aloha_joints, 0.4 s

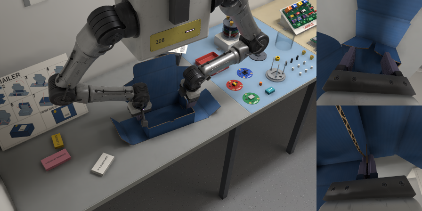R joints -26 31 -69 113 -1 -79 -103, -63 -97 873, -23 2 -97, -8 -100 0, 2. L joints -3 39 -88 123 14 -86 -7, -10 130 916, -26 2 -96, 96 -7 -26, 67. Torso joints 599. Base. Camera 1056 -610 2151, -62 34 -70, 50 87 -2
[-0.044, 0.684, -1.529, 2.154, 0.247, -1.504, -0.128, 0.72, -0.450, 0.536, -1.202, 1.971, -0.020, -1.375, -1.802, 0.02, 0.599, 0.000, 0.000, 0.000]

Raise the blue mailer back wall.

[-0.083, 0.689, -1.569, 2.136, 0.028, -1.456, -0.083, 0.73, -0.444, 0.534, -1.197, 1.960, -0.008, -1.372, -1.805, 0.00, 0.598, 0.000, 0.000, 0.000]
